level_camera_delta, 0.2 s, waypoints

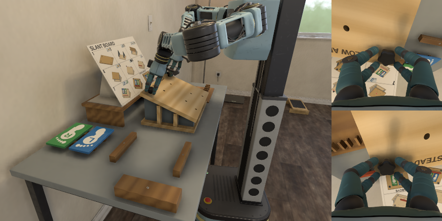R 28 316 1204, -32 94 11, -51 -8 -86, 32, tips 19 -24 131, 19 24 131, -19 24 132, -19 -23 131. L -64 318 929, -32 94 11, -15 7 -99, 31, tips 19 24 131, 19 -24 131, -19 -24 131, -19 24 131. Base. Camera 499, 0 42 91, 100 0 0

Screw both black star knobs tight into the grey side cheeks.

R500501500499505500487t500505500i500495500m500494499r500504500 L500502500499505500488t500493498i500511497m500511497r500489497 B500500500
